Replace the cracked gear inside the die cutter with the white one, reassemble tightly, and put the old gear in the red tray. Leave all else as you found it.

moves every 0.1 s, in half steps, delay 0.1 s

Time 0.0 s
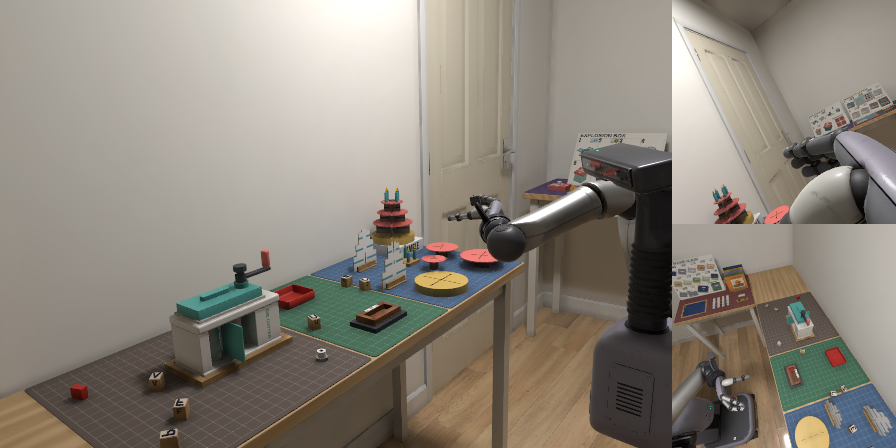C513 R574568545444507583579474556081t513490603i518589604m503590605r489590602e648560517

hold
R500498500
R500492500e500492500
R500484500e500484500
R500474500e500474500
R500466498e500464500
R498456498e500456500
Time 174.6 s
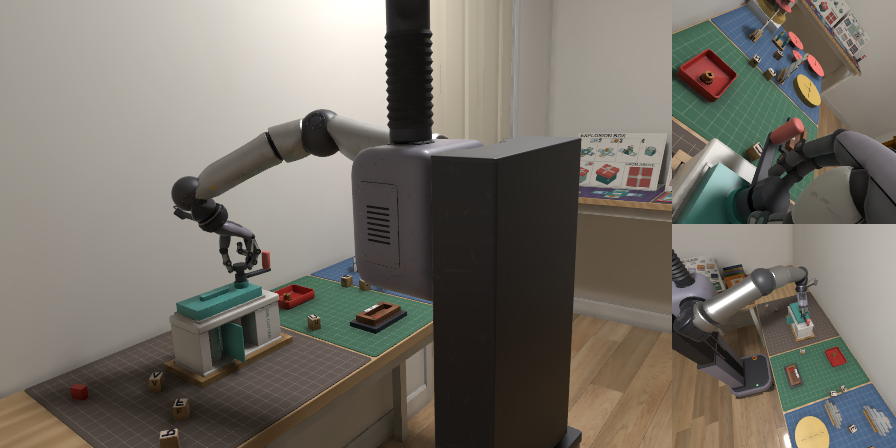C513 R447591537500600500576500565029t513517605i520559605m505559606r492536547e498521516

R502498496500348500500t500497500r500499504
R500498496498348500500r500500505
R500498496498348500500r500499505
R501498494498348500500r500499504e587456549
R501498494500348500500t500501500r500499503
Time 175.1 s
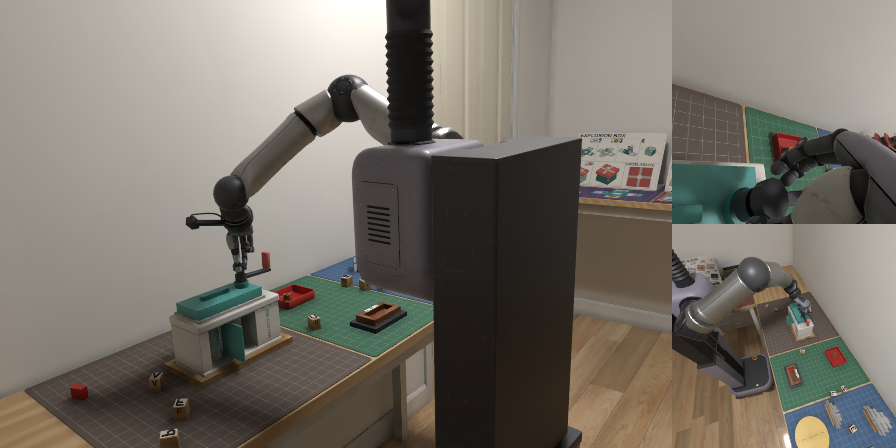C513 R447591537501600500494500600037t512514605i520564605m505564606r492535552e511505524

R501498494500348500500
R501500494500352500500
R502500496500372500500e557496531
R500498498500394502500
R498496500500414502500e533518528
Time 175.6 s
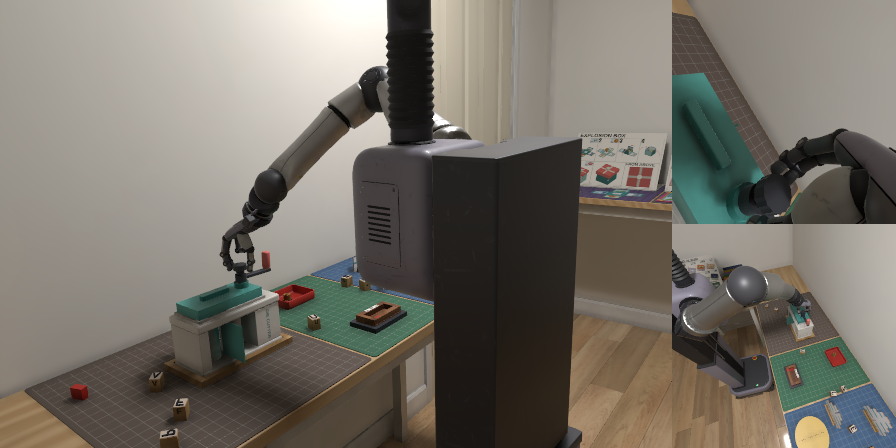C513 R448592536502600500409502542037t513515605i520564605m505564606r492534555e527502533

R494496497500424504500
R496498500500446502500
R500498502500466502500
hold
hold
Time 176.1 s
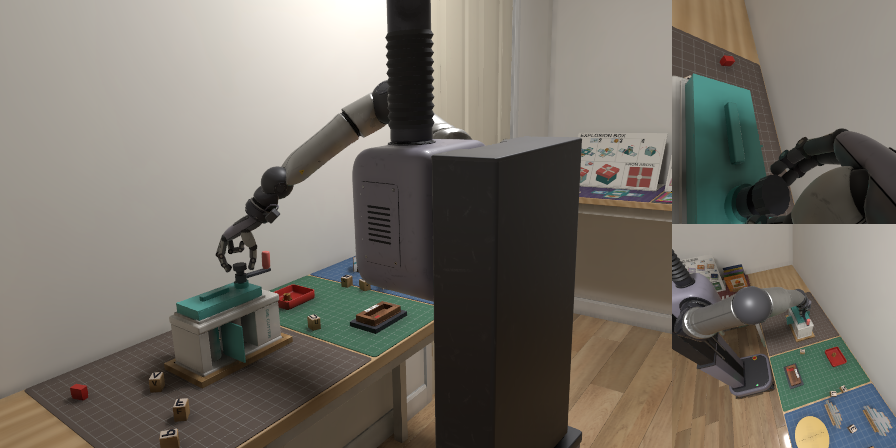C513 R447591537501600500400501502037t513515605i520564605m505564606r492534555e533508540

hold
hold
R500500498500504500500t500504500i500497500m500496500
R500500498500506502500t500506500i500495500m500494500
R498498496500508502500i500495500
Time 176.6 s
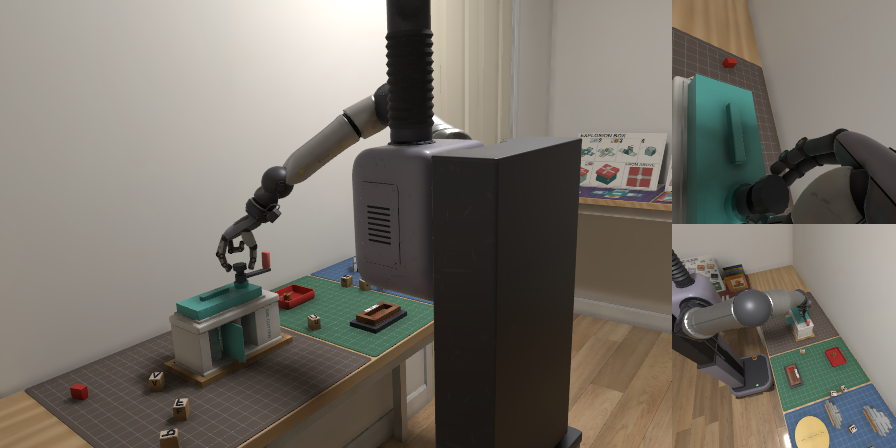C513 R447591537500600500400500502034t513516605i520562605m505563606r492534555e534509541

R498498496500510500500t500505500i500495500m500494500e493488491
R498498496500510500500t500500499i500495500m500494500
R500500498500514500500i500495500m500494500
R500500496500528500500t501504499i500499500m500498499e476464469
R502500496500546498500t501511498i499498499m500497498r500500499e470460462
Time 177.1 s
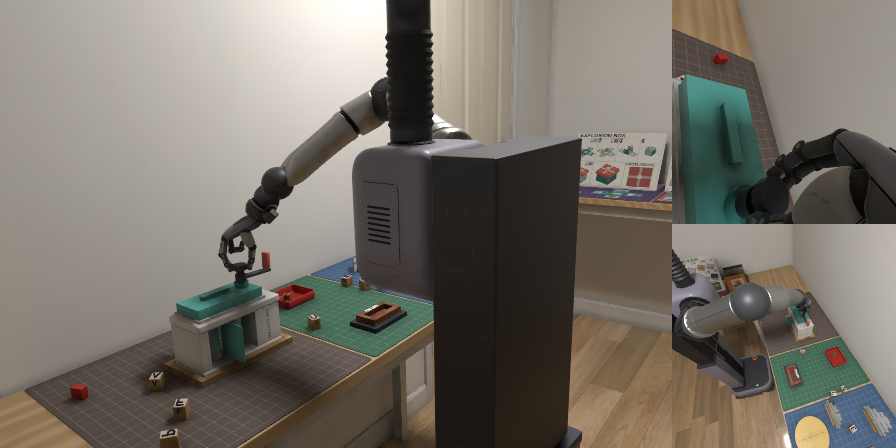C513 R447591536500600500400500509025t512518604i520556606m505556606r492534555e533507539

R502498498500562498500t502517497i499496498m500495497r500500497
R502498498500572500500t502517496i499494498m500493497
R500498500502594502500t502514497i499493498m500492497
R500498500502618502500i499492498r500500498
R500498500502638502500m499491497r500500498
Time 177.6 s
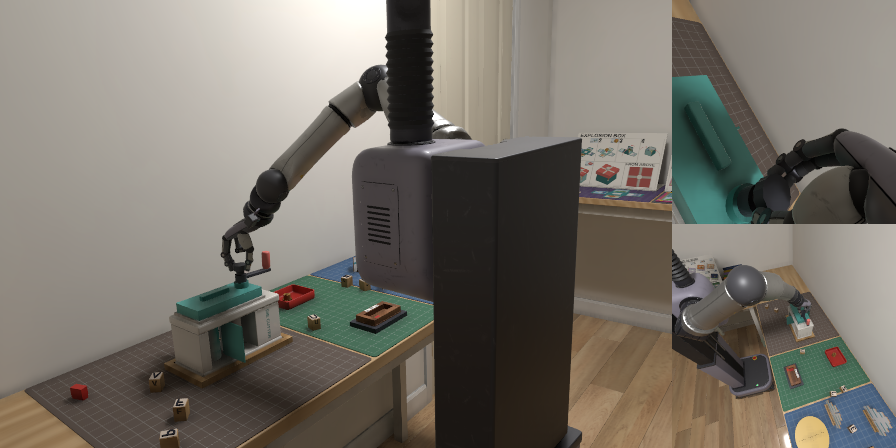C513 R447591536501600500415501552023t512522604i520557605m506557605r492534552e527501533

R500498498502648500500m499492497r500500498
R500498498502650500500
R502498498502650500500t502515496i499494499r500500498
R502498498502650500500
R502498498500650500500
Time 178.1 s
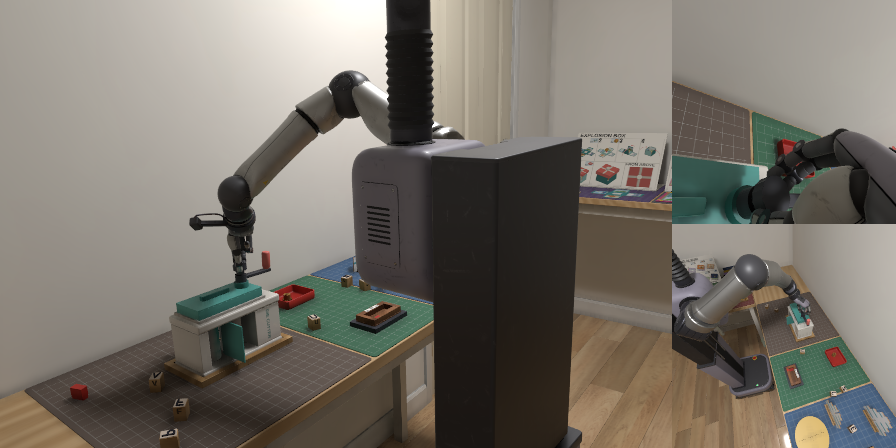C513 R447591536500600500496500600023t512520605i520556605m505556605r492534549e512504523

R502498496500650500500m500494498r500501499
R502498496500650500500
R502498496500650500500
R502498496500644500500r500501499
R502498496500608500500
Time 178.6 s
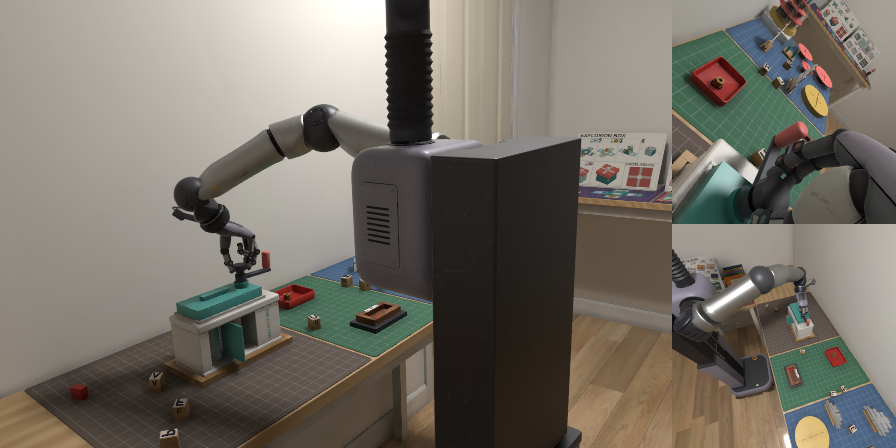C513 R447591536500600500583500555023t512521604i520556605m505556605r492535548e498518516

R502498496500564498500
hold
R502498496500508500500
hold
hold
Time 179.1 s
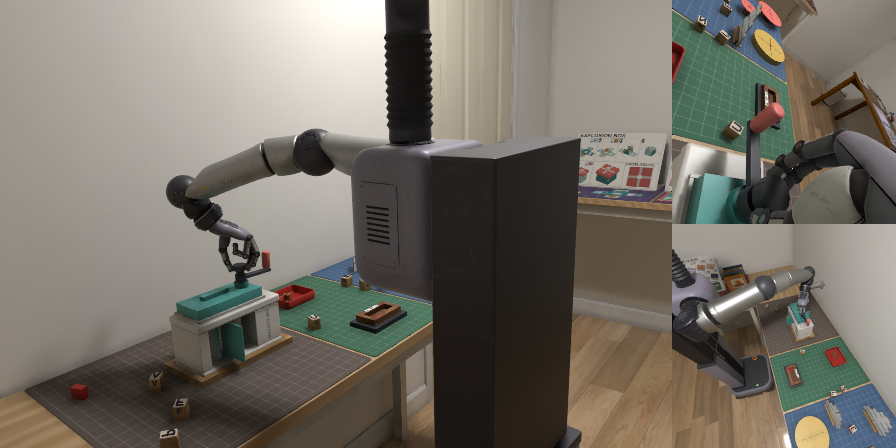C513 R447591536501600500598499521023t512521604i520556605m505556605r492536547e494529514

hold
R502498496500498500500t502512497i499495498m500494498
R502498498500488500500t501505499i499498499m500498499
R502498498500448500500t500499500i500501500m500501500
R502498500500406500500t499498500i500502500m500502500
R502498500500372500500t499497500i500503500m500503500
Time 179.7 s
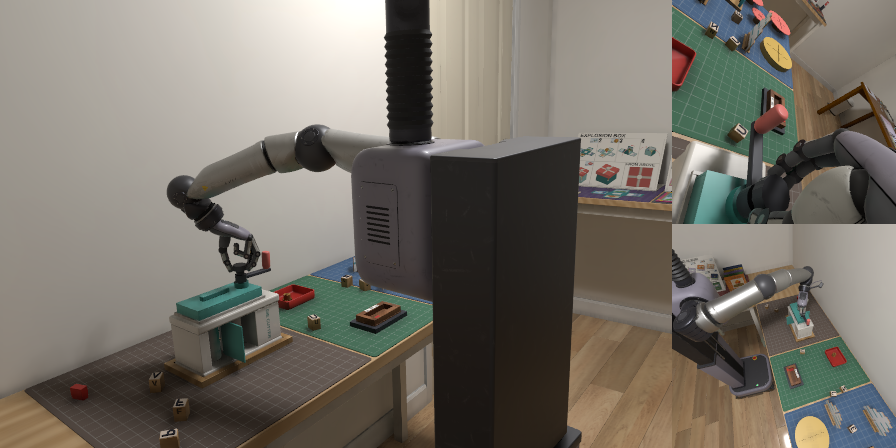C513 R447591536500600500594500533026t513519605i520558605m505557605r492536547e495528515

R502498498500356500500t499496500i500504500m500504500
R502498498500350500500t500495500i500506500m500506500r500499503e558404523
R502496496500348500500t500497500i500504500r500498505
R502498496500346498500r500499506
R500498496500348498500r500499505
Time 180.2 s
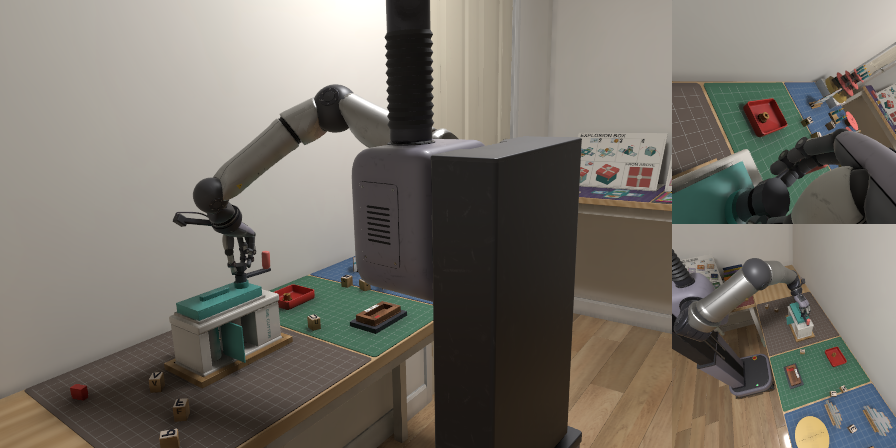C513 R447591537500600501526499597037t513514605i520564605m505564605r492534551e504510519

R501498494498348498500
R501498494498348500500r500500502
R501498494498348500500
R501500494500352502500
R500500496500372502500t500501500e553492529
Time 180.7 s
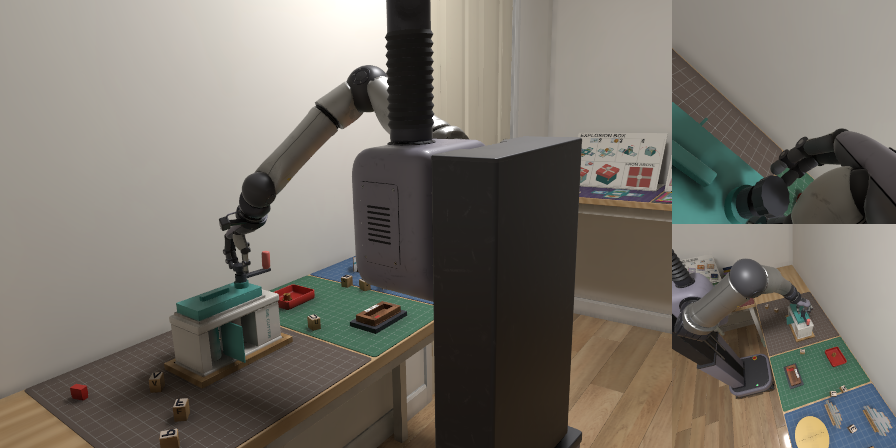C513 R447591536501600500430501572038t513514605i520564605m505564605r492534555e521501529

R500500498500398502500
R498498498500418502500e526510519
R494496499500428502500e544550552
R498498500500444502500
R500496504500464502500
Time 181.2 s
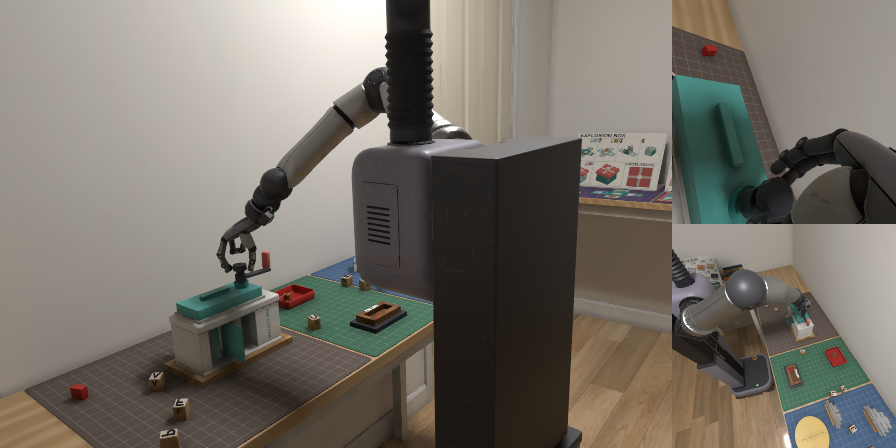C513 R447591536501600500401501514037t513515605i520564605m505564605r492534555e529502535

R502498502
R500498498502492500500
hold
hold
R500500498500500500500t500501500i500499500m500499500
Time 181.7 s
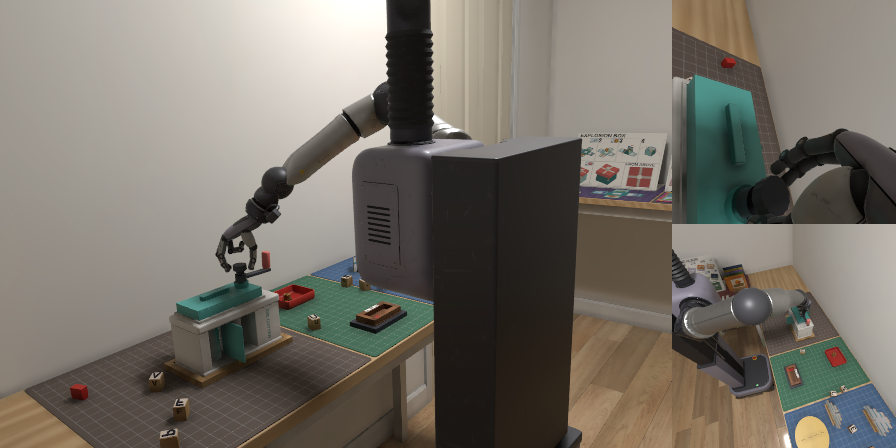C513 R447591536500600500400500502037t513515605i520564605m505564605r492534555e534509540

R500500498500502500500t500505500i500495500m500495500
R500498498500506500500
R500498496500508500500t500505500i500495500m500495500
R500498496500510500500t500505500i500495500m500495500
R500498498500510500500t500502500i500495500m500495500
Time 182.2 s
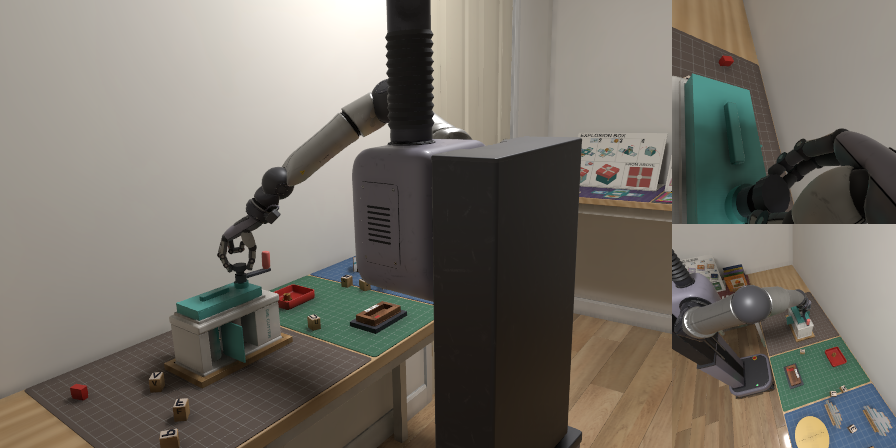C513 R447591536500600500400500505027t513519605i520559605m505559605r492534555e533508540

R498498498500512500500t500499500i499500500m500497500
R500500498500528498500t501506498i499498499m500498498e476466469
R502500496500546498500t501513497i499496499m500496498r500500498e475470471
R500498496500562500500t502517496i499493498m500494497e480484481
R500498498500572502500t502514497m500493498r500500497
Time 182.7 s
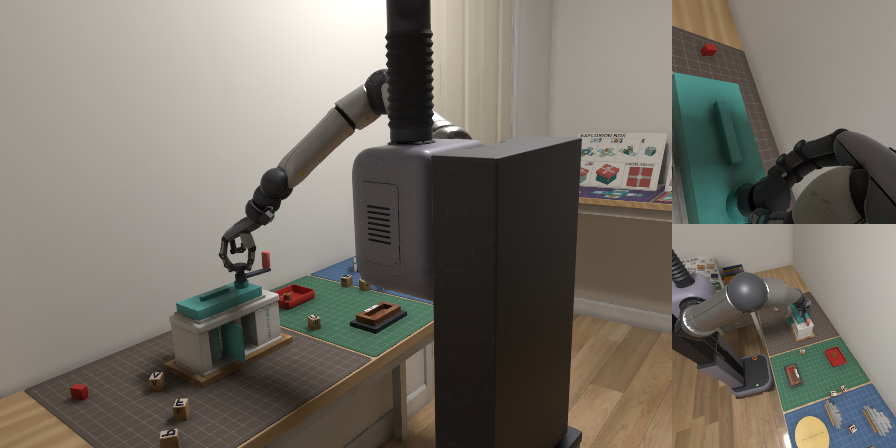C513 R447592536501600500402501522024t512521604i520558605m505558605r492534554e530503536

R498498500500594502500i499492498
R500498500502618502500r500500498
R500498500502636500500r500500498
R500498498502646500500r500500498
R500498498502648500500
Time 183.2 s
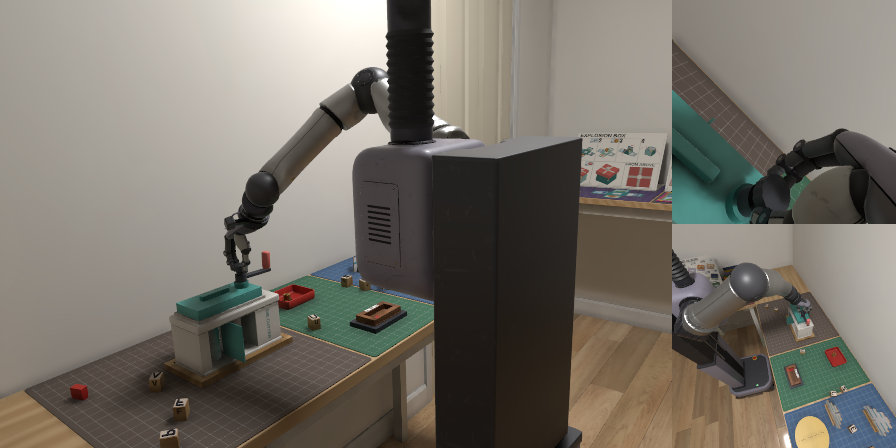C513 R447592536501600499440501580023t513521605i520557605m505557605r492534551e523502531

R502498498502650500500t501515496r500500498
R502498498502650500500
R502498498500650500500
R502498496500650500500t502515496i499494499r500501498
R502498496500650500500
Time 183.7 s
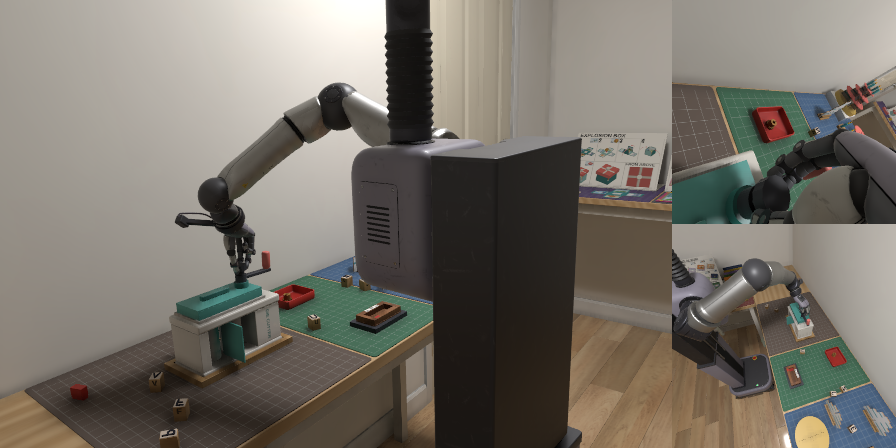C513 R447592536500600500536500593023t512520605i520556605m505556605r492534549e506509521

R502498496500650500500
R502498496500644500500
R502498496500608500500t503515496i499494498r499501499
R502498496500564500500
hold
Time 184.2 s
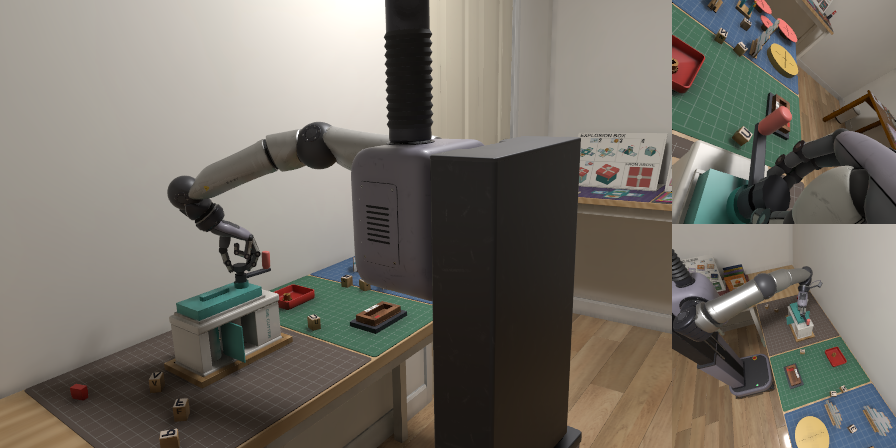C513 R447592536500600500596500528023t512521604i520556605m505557605r491535547e495526516

hold
hold
hold
R502498498500498500500t502512497i499495499m500495498
R502498498500488500500t501505499i500498499m500498499
R502498498500450500500t500499500i500501500m500501500
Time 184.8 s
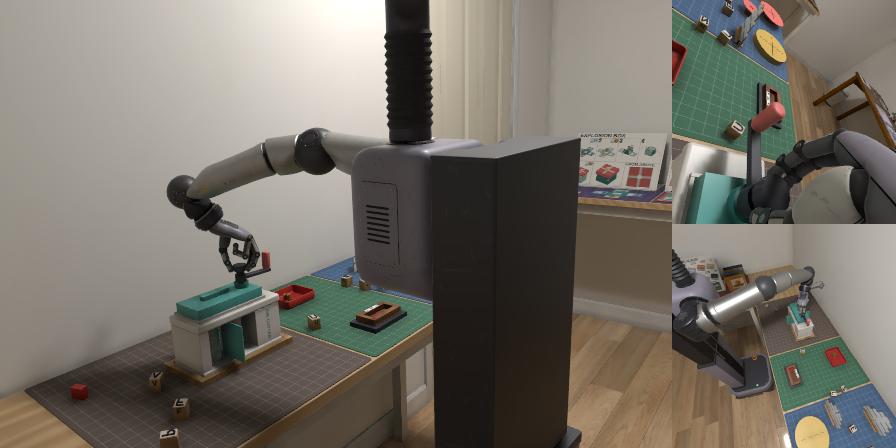C513 R447592536500600500598500522023t513521605i520557605m505557605r491536546e495529515

R502498500500406500500t500498500i500502500m500502500
R502498500500372500500t499497500i500503500m500504500
R502498500500354500500t499496500i500504500m500504500
R502496498500350498500t499495500i500505500m500505500r500499504
R502496496500348498500t500497500m500504500r501498505e569416530
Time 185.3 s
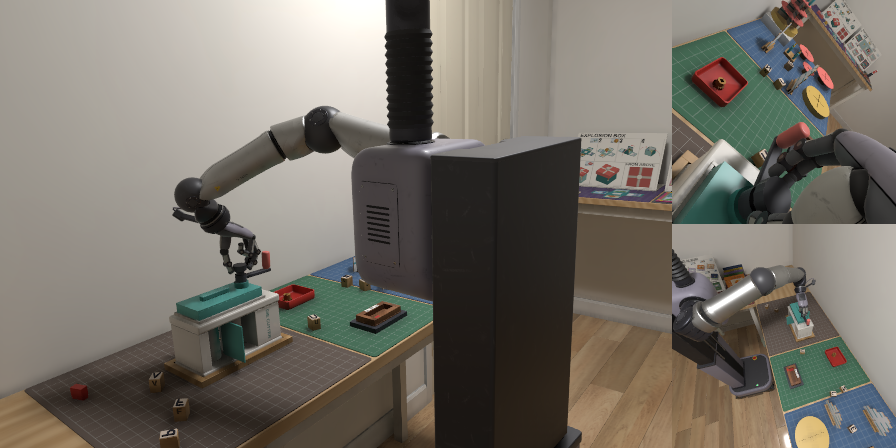C513 R447592537500600500570500572031t513517605i520560605m505560605r491536546e500517518

R503498494500348498500r501498506
R501498494498348500500r500499505
R501498494498348500500r500500504
R501498494498348500500
R501500494500348500500
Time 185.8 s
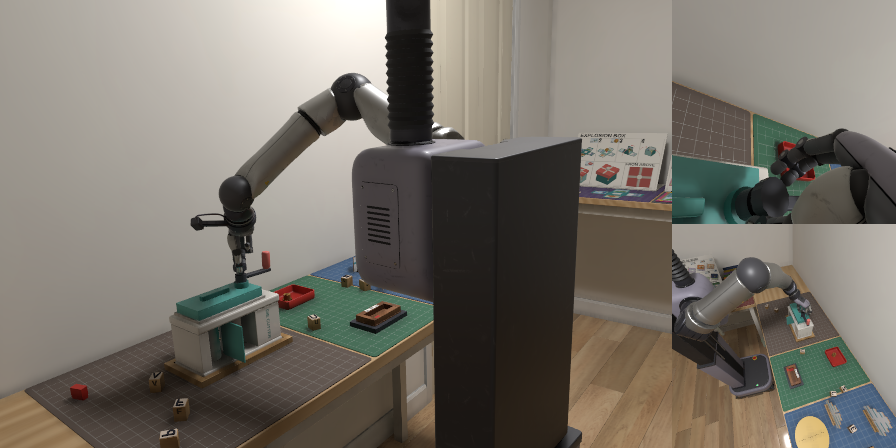C513 R447591537500600500474500597037t513514605i520564605m505564605r492534554e514504526

R501500494500352500500
R500500496500372500500e553494527
R500498498500396502500
R498496500500414502500
R496496500500426504500e542550549
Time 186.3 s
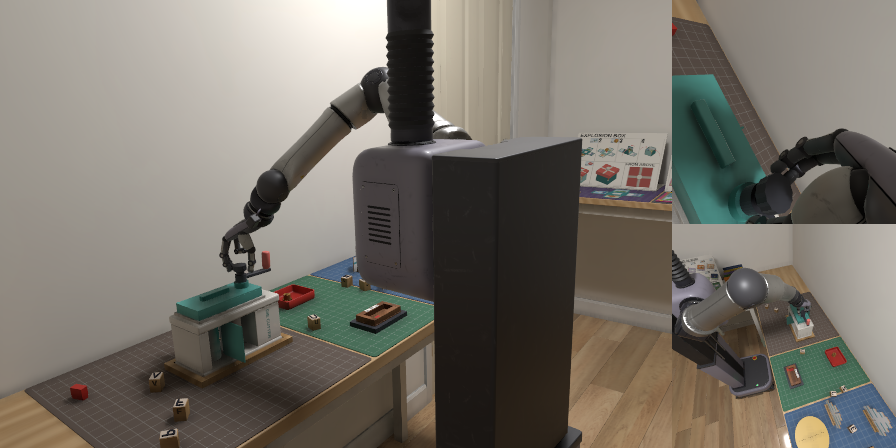C513 R447592536502600500407501536037t513514605i520564605m505564605r492534555e528502534

R496498502500444504500
R500498502
hold
R500498498502494500500
hold
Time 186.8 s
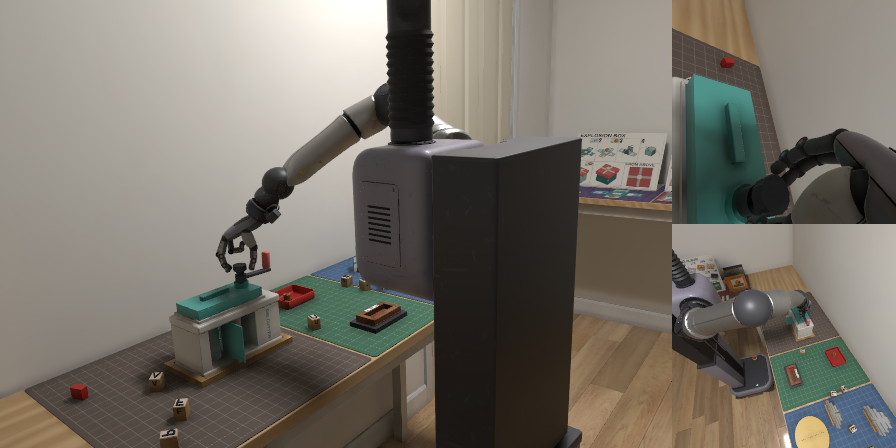C513 R447591537500600499400500502037t513514605i520564605m505564605r492534555e534510541

hold
R500498498500502500500t500503500i500498500m500497500
R500498498500506500500t500506500i500495500m500495500
R500498498500508498500m500495500
R500498496500510498500t500505500i500495500m500495500
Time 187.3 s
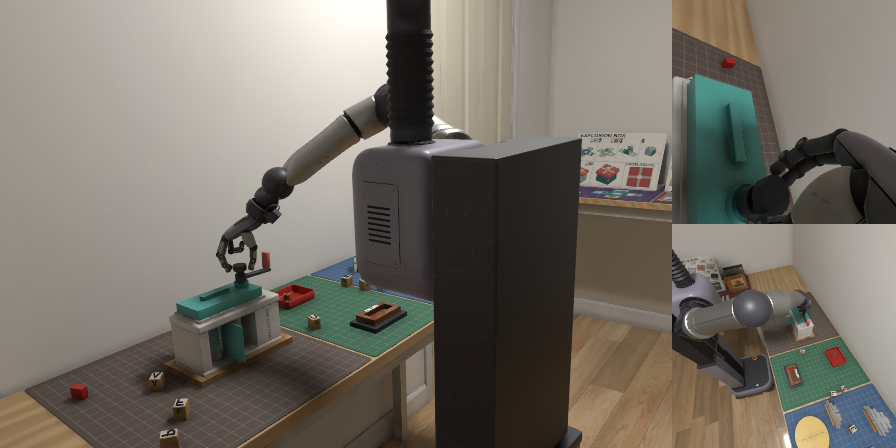C513 R447591537500600500400500502033t513516605i520562605m505562605r492534555e534509541

R500500496500510498500t500505500i500495500m500495500
R498498498500514500500t500500499i500495500m500495500
R500500498500530500500t500502500i499499500m500499500e474464469
R500500498500548500500t501508498i499498499m500497498e468460462
R502500498502564500500t501514497i499496499m500496498r500500498
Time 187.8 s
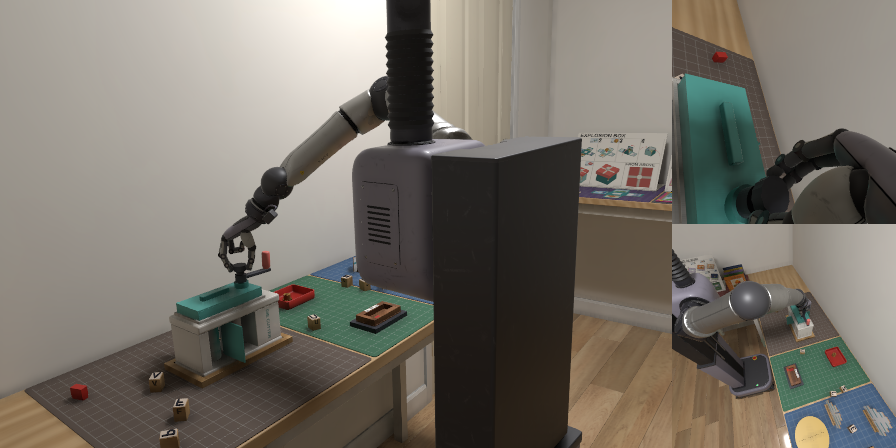C513 R447591536500600500401500511026t512519605i521557606m505557606r492534555e532506538

R500498498502574500500t502516496i499494498m500494497
R500498500502596500500i499493498r500500497
R500498500500620502500i499492498m499492498
R500498500500638502500r500500498
R500498500502648502500r500500498
